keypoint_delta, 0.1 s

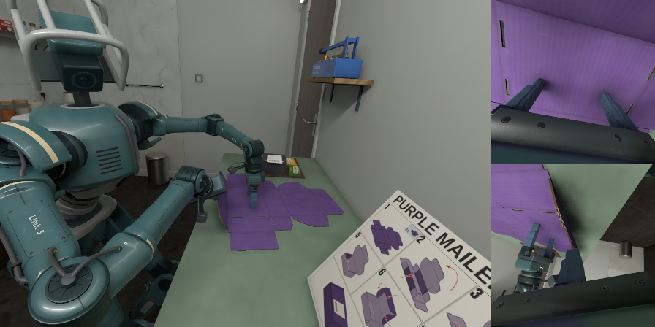R -83 376 660, 19 64 74, -92 37 -8, 0. L 45 454 793, 1 100 0, -9 0 100, 100. Base. Camera 469, 2 36 93, 100 -5 0

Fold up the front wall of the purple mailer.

R501501500501500499501501499 L498508501498501503499500494 B500500500
